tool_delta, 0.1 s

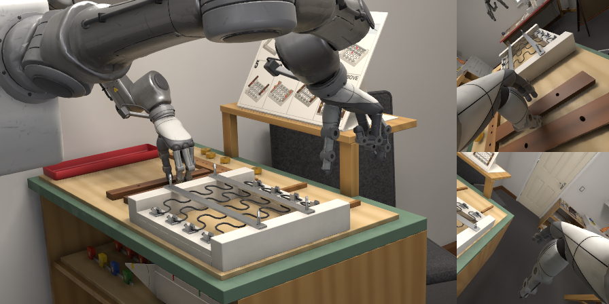R 186 357 1217, 0 100 0, 82 0 57, 104, tips 9 -10 133, 26 112 135, 7 113 135, -11 43 72. L -157 546 1775, 0 100 0, -60 0 80, 42, tips 14 -22 134, 26 -80 136, 7 -80 135, -11 -43 71. Base. Camera 592, -1 26 96, 100 5 0

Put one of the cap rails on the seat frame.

R500500500t500500500r500500501 L499499512500500500499t500499500i500500500m500501500r500500500 B500500500
